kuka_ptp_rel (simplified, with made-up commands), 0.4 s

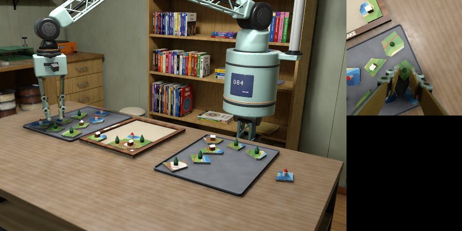R joints 28 71 54 1 56 -85, 954 -479 876, 0 1 -100, 84 -54 0, 32. Torso joints 239. Camera 1838 663 1298, -81 -51 -29, -54 84 2

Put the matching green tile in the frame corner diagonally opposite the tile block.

PTP_REL {A1 -0.03, A2 0.22, A3 -0.09, A4 -0.01, A5 -0.13, A6 0.04}
